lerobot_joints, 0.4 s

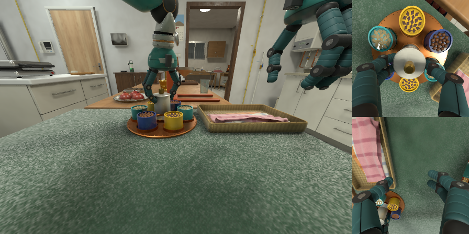R joints 108 81 -67 123 104 -92 -113, 424 -217 168, 0 0 -100, -100 -1 0, 71, tips 0 -45 145, 12 44 146, -12 44 147. L joints 128 38 -103 77 -78 72 3, 595 46 93, 15 7 -99, 49 -87 1, 49, tips 0 34 145, 12 -33 147, -12 -32 146. Torso joints 398. Base. Head 0 22. Camera 190 0 181, 93 0 -38, 0 -100 0
{"right_j1.pos": 108.3, "right_j2.pos": 80.7, "right_j3.pos": -67.0, "right_j4.pos": 122.5, "right_j5.pos": 103.7, "right_j6.pos": -92.2, "right_j7.pos": -112.6, "right_grip.pos": 57, "right_thumb_x.pos": 0.0, "right_thumb_y.pos": -44.8, "right_thumb_z.pos": 145.4, "right_index_x.pos": 11.5, "right_index_y.pos": 43.6, "right_index_z.pos": 146.4, "right_middle_x.pos": -11.5, "right_middle_y.pos": 43.7, "right_middle_z.pos": 146.5, "left_j1.pos": 127.8, "left_j2.pos": 38.0, "left_j3.pos": -102.9, "left_j4.pos": 77.3, "left_j5.pos": -77.6, "left_j6.pos": 71.5, "left_j7.pos": 2.8, "left_grip.pos": 39, "left_thumb_x.pos": 0.0, "left_thumb_y.pos": 33.7, "left_thumb_z.pos": 145.4, "left_index_x.pos": 11.5, "left_index_y.pos": -33.5, "left_index_z.pos": 146.6, "left_middle_x.pos": -11.5, "left_middle_y.pos": -31.7, "left_middle_z.pos": 145.9, "t1.pos": 397.8, "forward.pos": 0.0, "left.pos": 0.0, "turn_left.pos": 0.0, "pan.pos": -0.1, "tilt.pos": 22.0}

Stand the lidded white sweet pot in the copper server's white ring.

{"right_j1.pos": 108.3, "right_j2.pos": 80.7, "right_j3.pos": -67.0, "right_j4.pos": 122.5, "right_j5.pos": 103.7, "right_j6.pos": -92.2, "right_j7.pos": -112.6, "right_grip.pos": 57, "right_thumb_x.pos": 0.0, "right_thumb_y.pos": -45.1, "right_thumb_z.pos": 145.4, "right_index_x.pos": 11.5, "right_index_y.pos": 43.9, "right_index_z.pos": 146.4, "right_middle_x.pos": -11.5, "right_middle_y.pos": 44.0, "right_middle_z.pos": 146.5, "left_j1.pos": 127.4, "left_j2.pos": 37.9, "left_j3.pos": -103.0, "left_j4.pos": 77.3, "left_j5.pos": -77.9, "left_j6.pos": 71.2, "left_j7.pos": 2.8, "left_grip.pos": 27, "left_thumb_x.pos": 0.0, "left_thumb_y.pos": 20.8, "left_thumb_z.pos": 142.6, "left_index_x.pos": 11.5, "left_index_y.pos": -21.6, "left_index_z.pos": 144.1, "left_middle_x.pos": -11.5, "left_middle_y.pos": -23.7, "left_middle_z.pos": 144.4, "t1.pos": 397.8, "forward.pos": 0.0, "left.pos": -0.1, "turn_left.pos": 0.0, "pan.pos": 0.0, "tilt.pos": 21.9}
